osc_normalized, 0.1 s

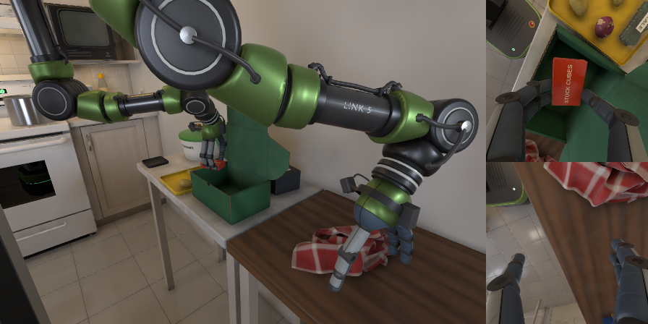R 569 -399 125, 0 0 -100, 100 0 0, 126, tips 0 -75 146, 12 74 147, -12 74 147. L 491 131 139, 5 5 -100, 77 63 7, 40, tips 0 29 145, 12 -28 146, -12 -28 146. Base. Camera 250 -603 436, 39 85 -36, 91 -42 -2

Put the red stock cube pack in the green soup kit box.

[0.000, 0.000, 0.000, 0.000, 0.000, 0.000, -1.00, 0.000, 0.000, 0.000, 0.000, 0.000, 0.000, 0.000, 0.000, 0.000, 0.032, -0.097, -0.048, -0.008, -0.005, -0.115, 0.60, 0.000, 0.000, 0.000, 0.000, 0.000, 0.000, 0.000, 0.000, 0.000, 0.000, 0.000, 0.000]
